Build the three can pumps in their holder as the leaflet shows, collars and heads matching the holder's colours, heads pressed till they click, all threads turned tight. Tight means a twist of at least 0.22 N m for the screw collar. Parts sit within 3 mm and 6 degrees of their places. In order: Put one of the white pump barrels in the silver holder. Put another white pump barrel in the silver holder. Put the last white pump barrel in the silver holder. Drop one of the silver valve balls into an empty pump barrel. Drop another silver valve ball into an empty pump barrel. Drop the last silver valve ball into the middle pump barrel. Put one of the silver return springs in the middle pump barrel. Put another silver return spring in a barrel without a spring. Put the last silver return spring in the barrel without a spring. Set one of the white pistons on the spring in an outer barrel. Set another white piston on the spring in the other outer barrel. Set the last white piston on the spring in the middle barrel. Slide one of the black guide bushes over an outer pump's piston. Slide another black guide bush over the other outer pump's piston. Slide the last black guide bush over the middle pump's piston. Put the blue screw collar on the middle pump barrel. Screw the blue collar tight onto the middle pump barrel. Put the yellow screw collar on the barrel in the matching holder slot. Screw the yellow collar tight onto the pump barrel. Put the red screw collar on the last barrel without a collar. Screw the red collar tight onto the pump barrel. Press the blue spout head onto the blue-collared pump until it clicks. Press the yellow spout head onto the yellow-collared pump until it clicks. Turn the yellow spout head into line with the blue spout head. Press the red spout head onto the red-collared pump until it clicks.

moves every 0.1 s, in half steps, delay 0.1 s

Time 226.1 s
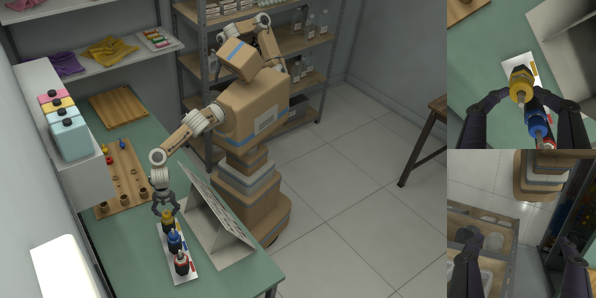C543 R498792725500600500431500427126t500426646i500574647e548722746 L434820496499600500600500502035t500526646i500474646e468733541

L503498500500612500500t500476491i500534485
L503496500499616502500
L503496500499618502500
L503496500499616502500
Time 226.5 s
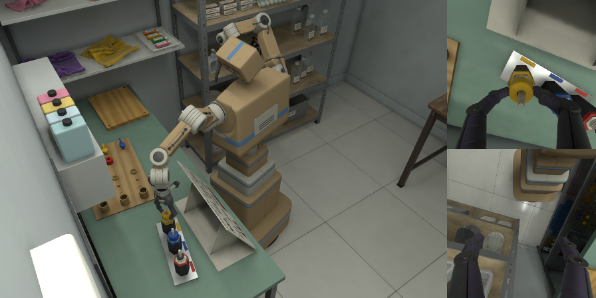C543 R498792725500600500431500427126t500426646i500574647e548722746 L434820496499600500572501431034t500525645i500474646e465731544

L503498500500614500500
L503498500499614502500
L503498500499616502500
L503496500499614502500
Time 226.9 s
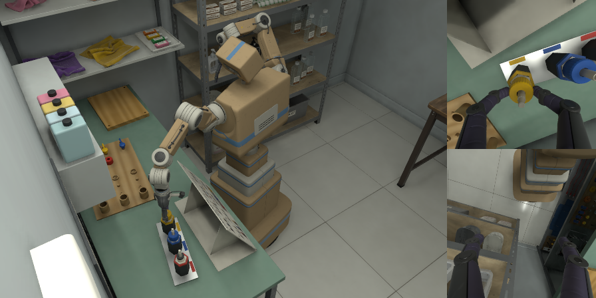C543 R498792725500600500431500427126t500426646i500574647e548722746 L434820496499600501498501400034t500525645i500474646e462728546

L503496500497618500500
L503498500499614502500
L503498500499616502500
L503498500499616502500
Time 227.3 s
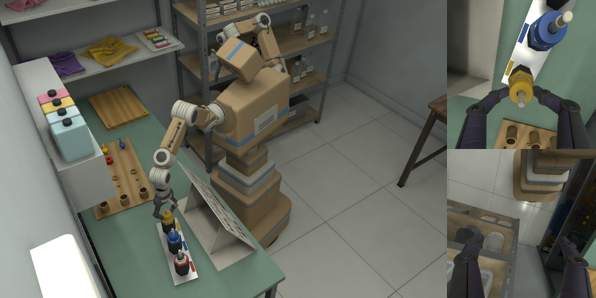C543 R498792725500600500431500427126t500426646i500574647e548722746 L434820496500600501425500434034t500525645i500474646e458727549

L503498500499616502500
L504498498499616502500
L504496498499618502500
L503496500499616502500
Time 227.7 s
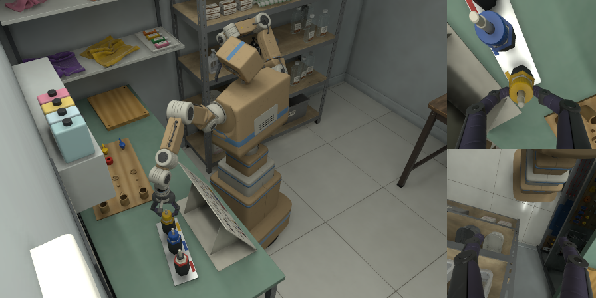C543 R498792725500600500431500427126t500426646i500574647e548722746 L434821496500600500401500512034t500525645i500474646e453727551

L503498500499616502500
L504498498500614500500
L504498498500616500500
L501498498499614502500
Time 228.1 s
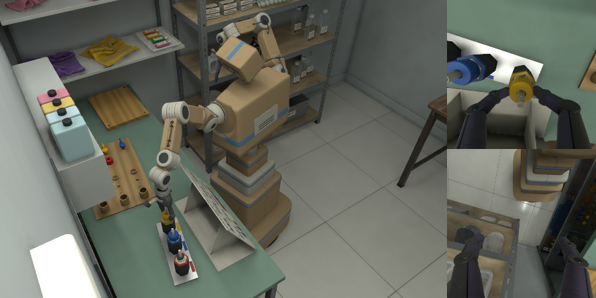C543 R498792725500600500431500427126t500426646i500574647e549722746 L434821496500600500442500582034t500526645i500474646e448728552

L501498498499616502500
L503498500500616500500
L504498498500616500500
L504498498500608500500t500482494i500527490
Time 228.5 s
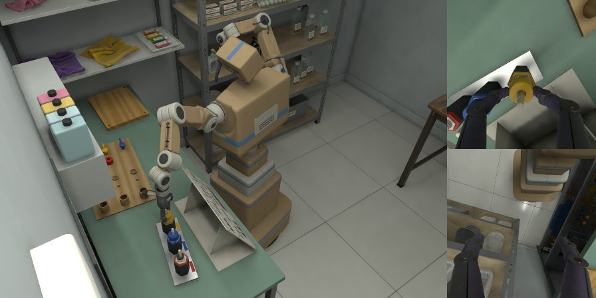C543 R498792725500600500431500427126t500426646i500574647e549722746 L434821496500600500521500598034t500525645i500474646e444731552

L501498498499570502500t500494499i500510498
Lt500501500i500499500
L503496500502504501500t500503500i500497500
Lt500504500i500495500
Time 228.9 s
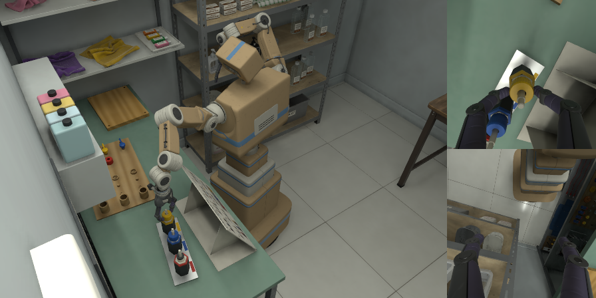C543 R498792725500600500431500427126t500426646i500574647e549722746 L434821496500600500559500581038t500528646i500473646e441734551

Lt500505500i500494500
Lt500504500
hold
L503498500
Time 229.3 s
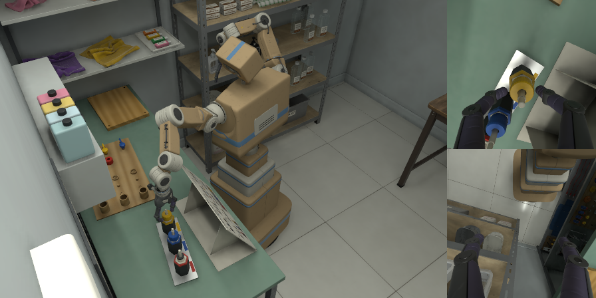C543 R498792725500600500431500427126t500426646i500574647e549722746 L434821496499600501559500581048t500533646i500468646e442734551

hold
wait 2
L502498501500458500500
L502498501500414500500
L503496500500394500500
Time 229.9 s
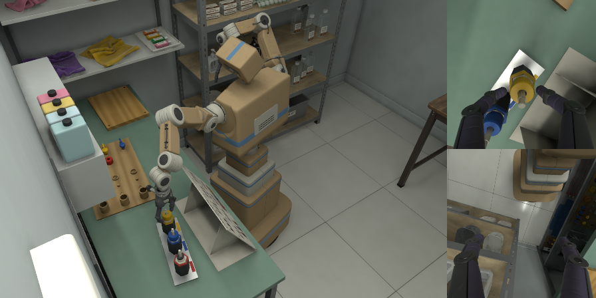C543 R498792725500600500431500427126t500426646i500574647e548722746 L434821496500600501542500591050t500534646i500467646e442733551

L503496500500392500500
L503496500500394500500
L503498500500396500500
L503496500500392500500
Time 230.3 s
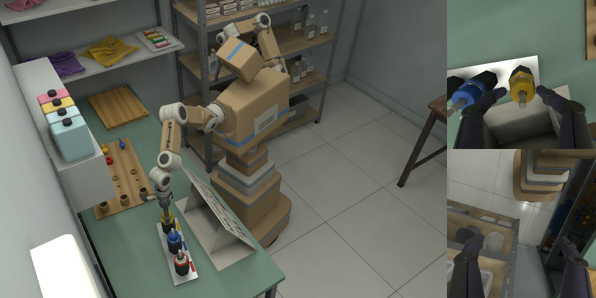C543 R498792725500600500431500427126t500426646i500574647e549722746 L434821496499600501467499594050t500534646i500467646e446730551

L502496501501392498500
L502496501501394498500
L504498501500394500500
L503498500500392500500
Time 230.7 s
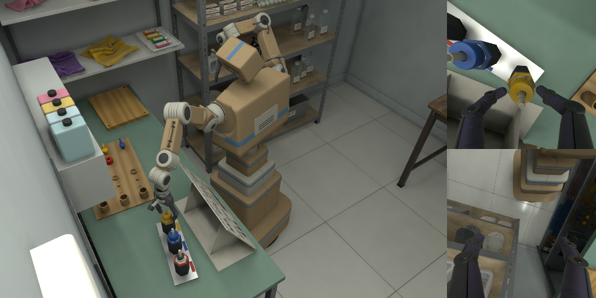C543 R498792725500600500431500427126t500426646i500574647e548722746 L434821496499600501410499544050t500534646i500467646e450728551

L503496500500394500500
L502496501500394497500
L502498501501394498500
L503498500500394500500
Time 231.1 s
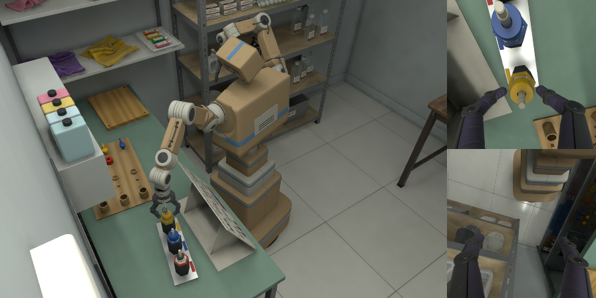C543 R498792725500600500431500427126t500426646i500574647e548722746 L434821496500600501405500470050t500534646i500467646e455727550

L503496500500392500500
L503496500501394498500
L502498501501392498500
L503498500500392500500
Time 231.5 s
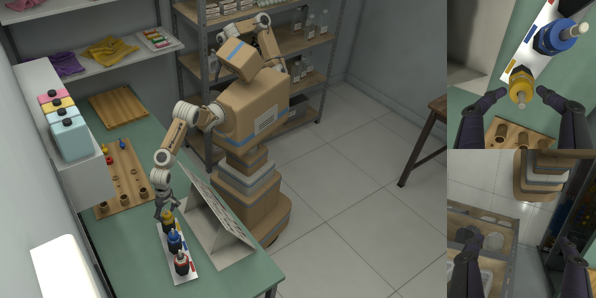C543 R498792725500600500431500427126t500426646i500574647e548722746 L434821496499600501453500412050t500534646i500467646e459727548

L503496500500396500500
L503496500501394498500
L500498500501394498500
L500498500501394498500
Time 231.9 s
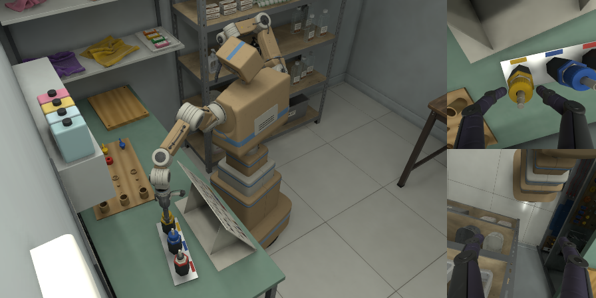C543 R498792725500600500431500427126t500426646i500574647e548722746 L434821496499600500528501404050t500534646i500467646e463729546

L503498500500394500500t500495500i500504500
L504498501500392500500e509510489
L504498501501400498500t500495500i500504500
L502496501501438498500t500495500i500504500
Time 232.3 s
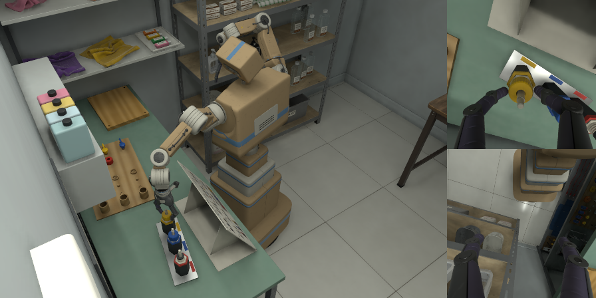C543 R498792725500600500431500427126t500426646i500574647e548722746 L434821496499600500587501451043t500529646i500470646e466731543

L502498501500476500500t500495500i500504500
Lt500500501i500504500
Lt500496499i500506499
L503496500500508500500t500487495i500519494
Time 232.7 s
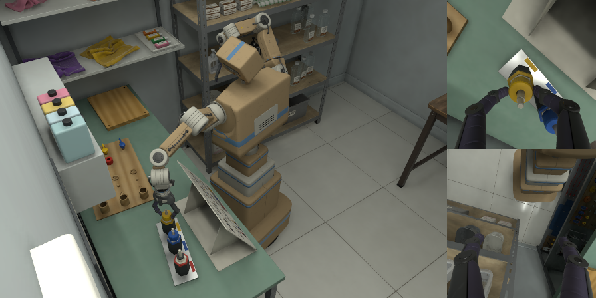C543 R498792725500600500431500427126t500426646i500574647e548722746 L434821496500600500595500468038t500527647i500472647e467732542

L503498500500546500500t500477491i500530488
L503498500500586500500t500476491i500534486
L502496501500610500500t500476491i500534486
L502496501499612502500t500477491
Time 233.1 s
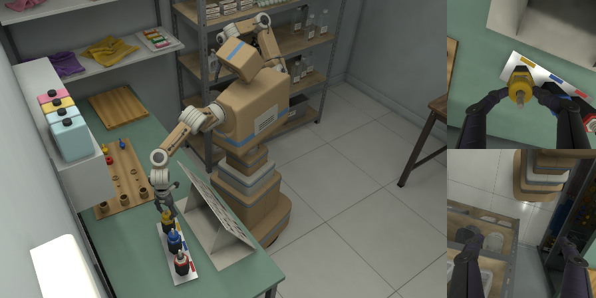C543 R498792725500600500431500427126t500426646i500574647e548722746 L434821496500600500574500432034t500524645i500473646e465731544

L503496500500612503500
L503496500500612500500
L503498500500614500500
L503498500499612502500
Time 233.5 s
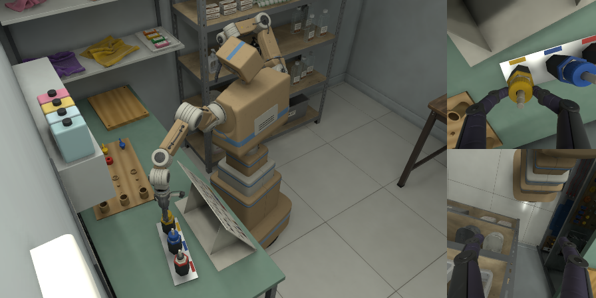C543 R498792725500600500431500427126t500426646i500574647e548722746 L434821496500600500501500400034t500524645i500474646e462728546

L504496501499612502500
L504496501499614502500
L503496500499612502500
L504496498499612502500
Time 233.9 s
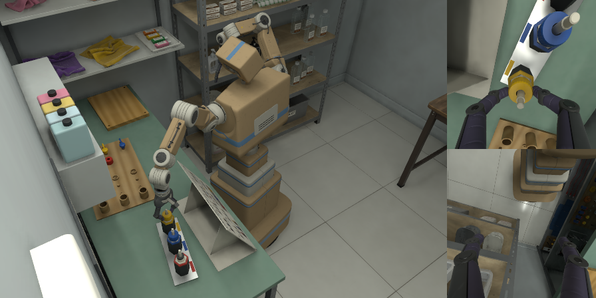C543 R498792725500600500431500427126t500426646i500574647e548722746 L434821496500600500428500430034t500524645i500474646e458727549

L504496498499614502500
L504496498500614500500
L504496498500614500500
L504498498499612502500
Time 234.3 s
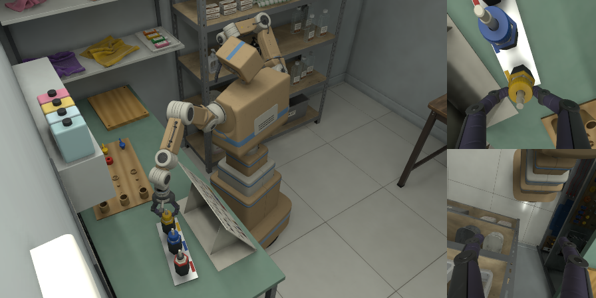C543 R498792725500600500431500427126t500426646i500574647e549722746 L434821496500600501400500505034t500524645i500474646e453727550

L504496498499610502500
L504496498499612502500
L503496497499614502500
L503496497499614502500
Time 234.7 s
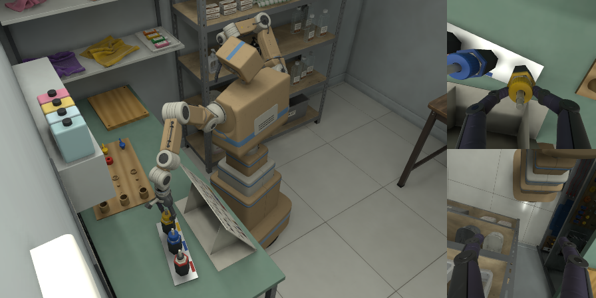C543 R498792725500600500431500427126t500426646i500574647e549722746 L434821496500600501427499568034t500525645i500474646e449728551

L503496497499612502500
L503498497500612500500
L503498497499612502500
L503498497499606502500t500482494i500526491
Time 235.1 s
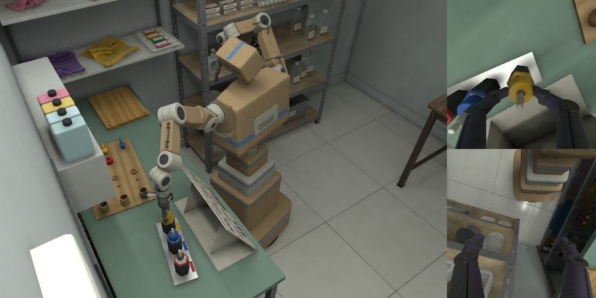C543 R498792725500600500431500427126t500426646i500574647e549722746 L434821496500600501510499600034t500525645i500474646e444731551

L501496498499570502500t500494499i500509498
Lt500501500i500499500
L501498498500504500500t500503500i500497500
Lt500504500i500495500
